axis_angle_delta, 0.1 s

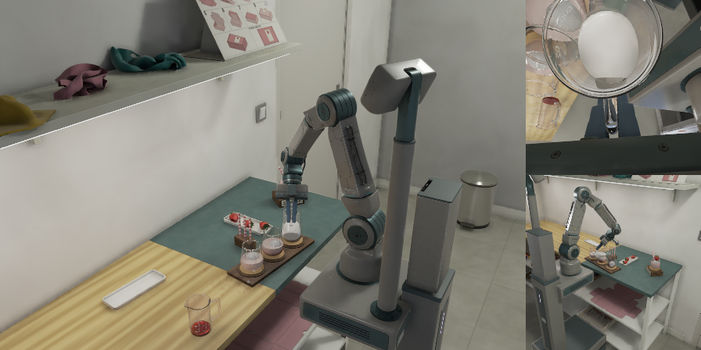R 333 -15 178, -31 56 -77, -87 -49 0, 8. Base. Camera -399 1248 1015, 51 -76 -42, -84 -55 -2

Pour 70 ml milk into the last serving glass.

position: 0.1 -0.4 0.3; rotation: 0.89 0.46 0.00 4.0; gripper: 0.0
